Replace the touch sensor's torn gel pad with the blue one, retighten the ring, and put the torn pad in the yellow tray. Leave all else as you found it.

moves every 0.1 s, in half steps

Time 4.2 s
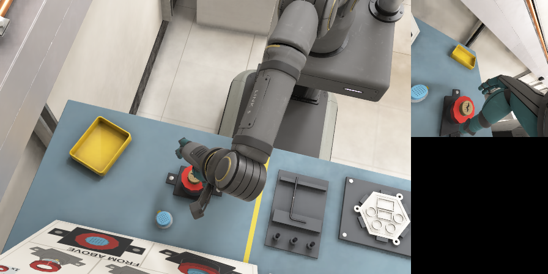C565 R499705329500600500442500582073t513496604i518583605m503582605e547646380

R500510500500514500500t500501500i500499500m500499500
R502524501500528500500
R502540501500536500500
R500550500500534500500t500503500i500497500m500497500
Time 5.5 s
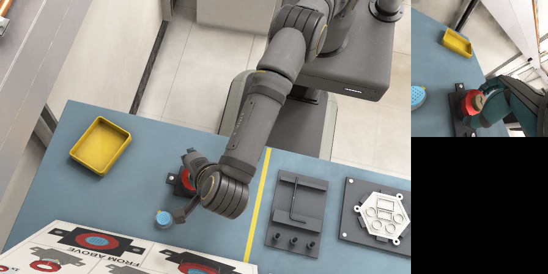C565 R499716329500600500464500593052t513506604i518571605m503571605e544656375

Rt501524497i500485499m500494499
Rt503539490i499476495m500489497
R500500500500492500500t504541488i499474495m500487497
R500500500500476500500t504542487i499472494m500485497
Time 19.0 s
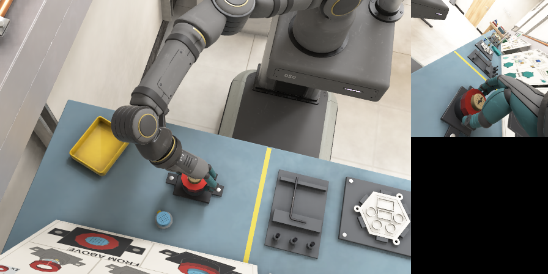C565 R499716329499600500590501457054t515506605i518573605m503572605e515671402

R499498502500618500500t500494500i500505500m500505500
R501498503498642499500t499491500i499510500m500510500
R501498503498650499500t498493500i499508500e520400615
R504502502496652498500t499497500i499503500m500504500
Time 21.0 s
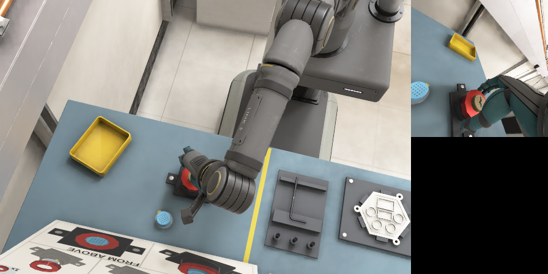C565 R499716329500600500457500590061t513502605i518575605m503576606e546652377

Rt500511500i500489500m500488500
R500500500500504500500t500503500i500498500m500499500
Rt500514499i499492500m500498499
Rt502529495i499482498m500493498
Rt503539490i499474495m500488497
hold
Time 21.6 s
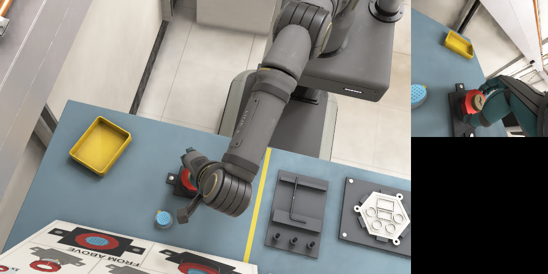C565 R499716329500600500461500592049t513509605i517571606m503571605e546654375

R500500500500482500500t503540488i499470493m500484497e497480512
R500500500500446500500i500471493
R499498502500406500500t502536489i500473494m501486497
R500498500500374500500t501533492i500477496m501488498
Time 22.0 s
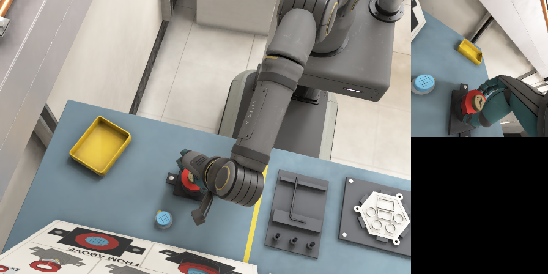C565 R499716329500600500433500574048t513509605i519570605m503570605e547647379

R500498500500356500500t501528494i499481497m501490498
R499498502500350500500t501523496i499484498m501492499
R499500502500348500500t501519497i499487498m501493499e515424598
R499500502500348500500t500517498i499488499m501494499
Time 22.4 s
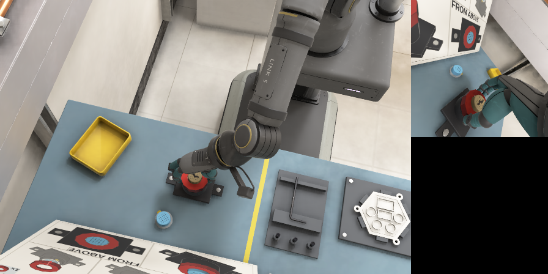C565 R499716329501600500400501497049t513508605i518570605m503570605e551631393

R501500503500352500500t500517498i499489499
R501500503500362500500t500522497i499486498m500493499
R501502503500372500500t501529494i499481497m500491498
R499504502500376500500t501532493i499476496m501488498e387536597
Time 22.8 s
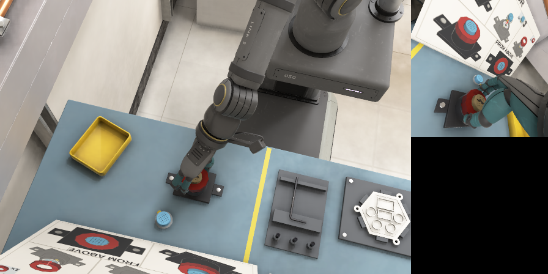C565 R500716329500600502433501426048t514510605i518571605m503571605e548626407

R499504502499378497500t501532492m501487498
R497500501497374497500
R496498500497366497500t502530493i498477496
R494496499497358497500t503529494i498478496
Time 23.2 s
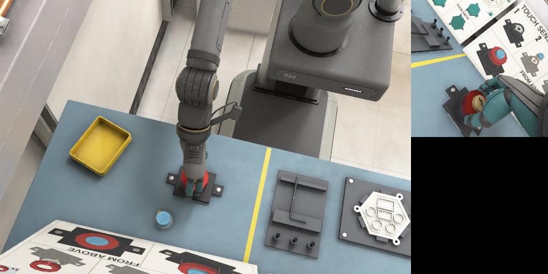C565 R500716329498600502501502400048t512509605i518569605m503570605e524642424

R494498499498350495500t503527494i498481497m501489498
R494498499500348496500t501525495i499483497m501491498
R496500500500346496500t499523496i499485498m501493499
R497500501500364496500t497521497i499486498
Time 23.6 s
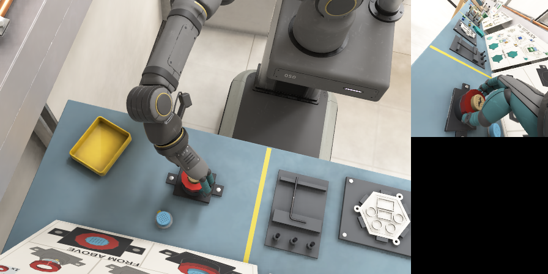C565 R499716329498600500570502428048t516509605i518570605m503569605e513665416

R499500502500396496500t496520497m501493499
R499500502502434496500t497511499i499492499m500496499
Rt500501500i500499500m500499500
R498500499503498499500t501499500i500501500m500501500
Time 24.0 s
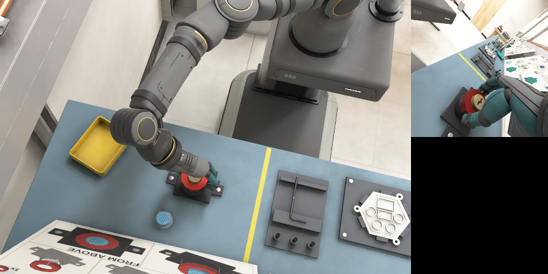C565 R499716329499600499595500470050t516508605i518571605m503571606e517671400

R500500500501526498500t500498500i500501500m500501500e485500530
R497500501501558498500t500498500i500501500m500502500
R497500501501596498500t500498500i500502500m500502500
R499498502500626500500t499492500i500508500m500508500
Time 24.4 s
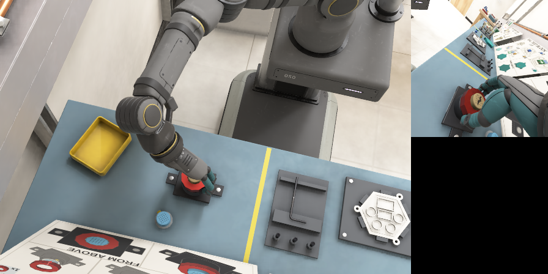C565 R499716329499600500579501438055t517505605i519574605m503573606e514669409

R501498503498642499500t498492500i499510500m500508500e501420631
R503500503499648497500t497494500i499506500m500506500
R504502502497648497500i499500500
R504504502499644497500t498500500
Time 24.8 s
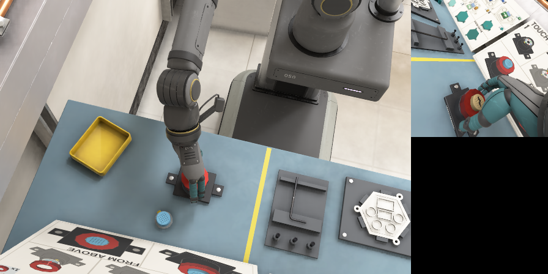C565 R499716329499600502506502400069t514498605i518581605m503580606e517652426

R504504502498636499500
R499502502498628499500
R497494501497622501500
R494488498497620503500e629446403
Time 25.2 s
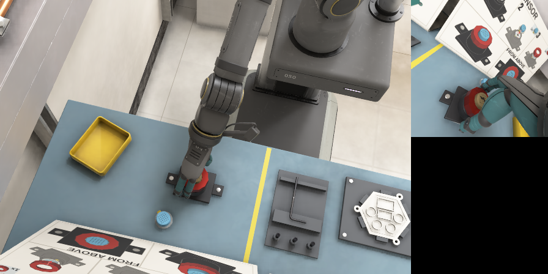C565 R500717330502600502438503421069t513499605i518580605m503580606e540629412

R494484498496626505500e591480419
R494488498498636506500
R494490498498644504500
R497494497500648504500
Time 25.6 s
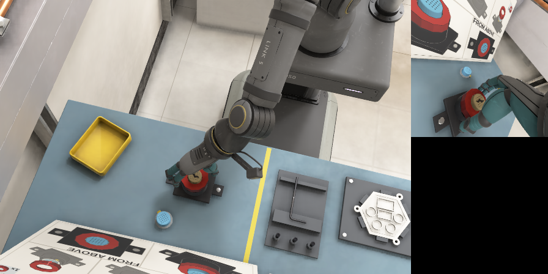C565 R499716329502600499401502486069t513499605i518580605m503580606e551628400

R499496497501650503500
R501498498503650503500
R503500499502644501500
R503500499502630501500
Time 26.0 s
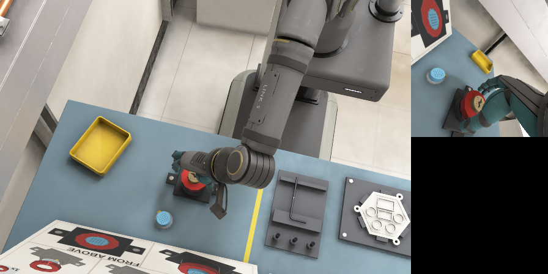C565 R499715329500600499418501557069t513499605i518580605m503580606e549639384

R504500500503600499500t500504500i500496500m500496500
R502500501503562499500t500509500i500490500m500490500
Rt500511500i500489500m500489500
Rt499510500i500490500m500490500
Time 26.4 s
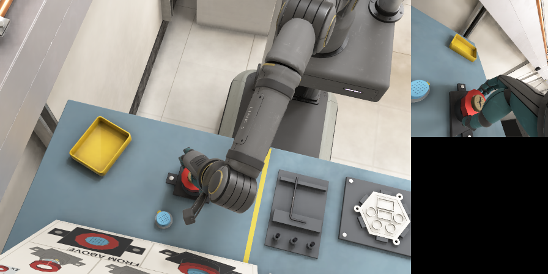C565 R499716329500600500452500588052t513506605i518571606m503571606e547651377

Rt500506500i500496500m500498499
Rt501520498i500487499m500494499
Rt503535492i499478496m500490497
Rt503539489i499475495m501487497
R500500500500496500500t503540487i499472493m501484496e495494507
R500498500500466500500i500471493e502466520
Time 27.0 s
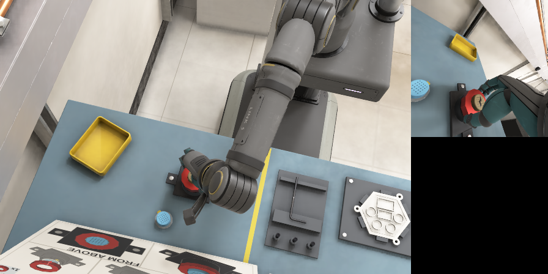C565 R499716329500600500451500587048t513510605i517570605m503570605e547651377

R499498502500430500500t503537489i500473494m501485497
R500498500499392502500t503532492i499477496m501487498
R500498500499372502500t503526495i499481497m500490498
R498498499500360500500t503520497i499486498m500492499
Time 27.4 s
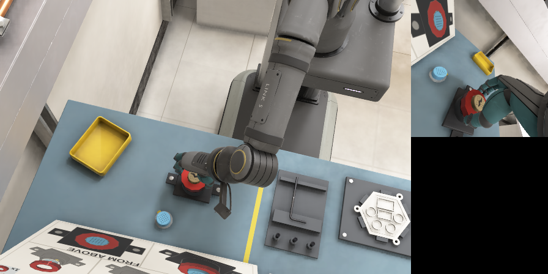C565 R499716329500600500410500545048t512509605i518569605m503569605e550639385

R500498500500358500500t502514498i499490499m500494499
R500496500500356500500t502512499i499492499m501495499e507438590
R500496500500358500500m501496499
R502498501501362498500t501520498i500487499m501494499
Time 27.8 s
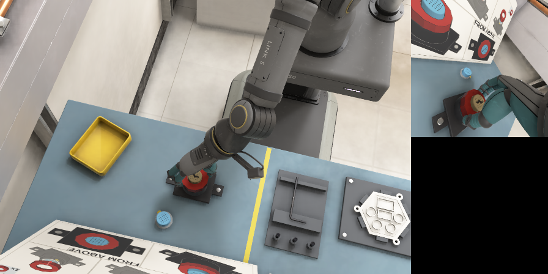C565 R499716329500600501404500474049t514507605i517570605m503569605e552627399

R502500501501370498500t501529494i500481497m501491498
R502500501499376497500t501533493i499477496m501488498
R501502498499380497500t502532492i499475495m501487497e370554605
R501498498499380497500
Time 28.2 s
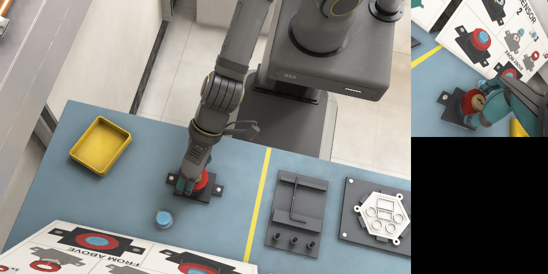C565 R500716329499600502454502411048t512510605i517570605m503570605e541628412

R498496499497374497500t503530493i500477496
R498494499497366497500t504528494i500478496m501488498
R497494501498358495500t504527494i500481497m501489498
R498494499498356495500t504525495i499483497m501490498
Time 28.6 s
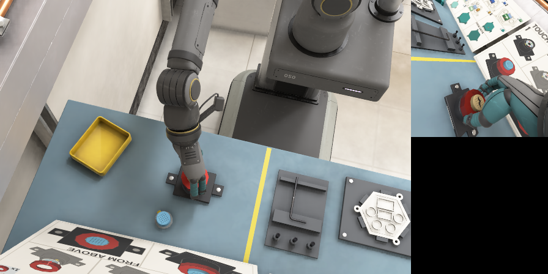C565 R499715329499600501530502404048t513509605i518570605m503569605e517651426

R500496500500354496500t502522496i499484498m501492499
R500496500499360497500t501520497i499485498
R501496503499380497500t500519497m500493499
R502498501501408498500i499486498
